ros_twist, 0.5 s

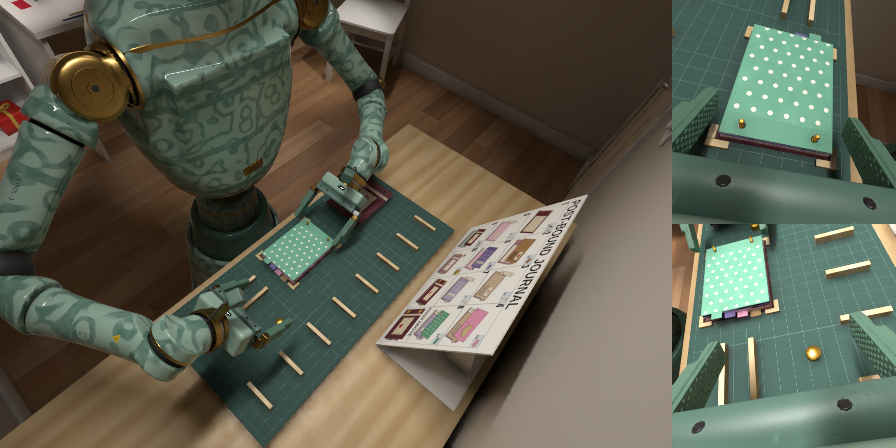R 434 -221 99, 0 81 -59, 100 1 1, 110. L 361 11 53, 2 -83 -55, -100 -2 0, 110. Base. Camera 693 -396 780, -34 49 -80, 74 66 9

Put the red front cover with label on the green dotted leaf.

right_twist: {linear: {x: 0.000, y: 0.000, z: 0.000}, angular: {x: 0.00, y: 0.00, z: 0.00}}
right_gripper: {position: 0.110}
left_twist: {linear: {x: 0.007, y: 0.185, z: 0.023}, angular: {x: 0.02, y: 0.11, z: 0.00}}
left_gripper: {position: 0.110}
cmd_vel: {linear: {x: 0.000, y: 0.000}, angular: {z: 0.000}}
